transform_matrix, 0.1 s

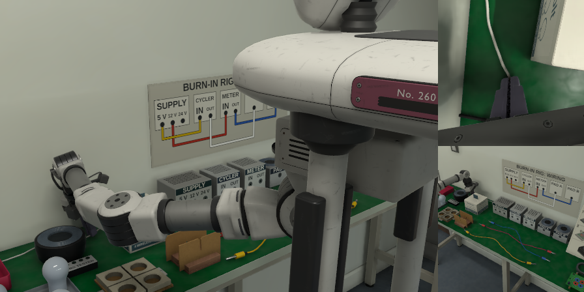R 918 66 19, 8 -26 -96, -96 -27 -1, 2. Base. Camera -193 637 637, 69 -67 -29, -70 -72 0
matrix: 0.259 -0.963 0.079 0.918 -0.928 -0.271 -0.256 0.066 0.268 -0.006 -0.963 0.019; gripper: 0.002
base: 0.000 0.000 0.000

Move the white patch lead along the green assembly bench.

matrix: 0.335 -0.935 0.115 0.922 -0.890 -0.354 -0.289 0.066 0.311 -0.006 -0.951 0.037; gripper: 0.000
